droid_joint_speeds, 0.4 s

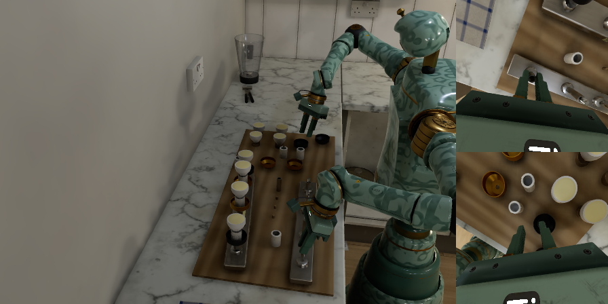R joints 118 56 -123 130 98 -65 48, 404 -192 1002, 21 21 -95, 72 -70 0, 30. L joints 107 97 -108 126 99 -86 68, 373 454 1002, 29 5 -96, 21 -98 1, 15. Torso joints 358. Base. Camera 373 1375 1821, 18 -84 -51, -98 -20 -1

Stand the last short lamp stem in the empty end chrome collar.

[0.00, 0.00, 0.00, 0.00, 0.00, 0.00, 0.00, 0.73, -0.04, -0.02, -0.08, -0.02, -0.11, 0.12, -0.02, 1.00, 0.000, 0.000, 0.000, 0.000]
